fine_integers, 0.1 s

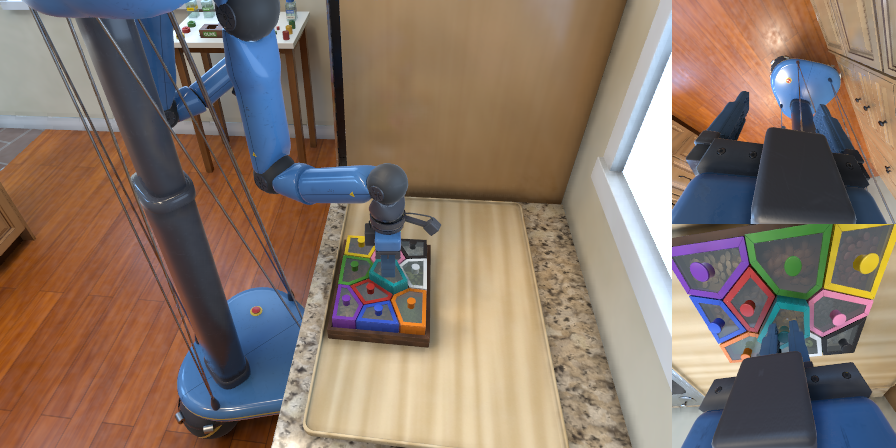R 155 -514 97, 1 -2 -100, 67 74 -1, 16. L 300 216 87, 0 0 -100, 0 -100 0, 94. Base. Camera -344 -1044 882, 43 61 -67, 79 -61 -5
15510,-51383,9714,11226,29144,-270,1629,30013,21575,8703,31415,-12,13,9400,0,0,0

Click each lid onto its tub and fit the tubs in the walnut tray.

15500,-51508,8289,11298,29279,-44,3,30025,21582,8693,31418,-11,12,9400,-7,12,2
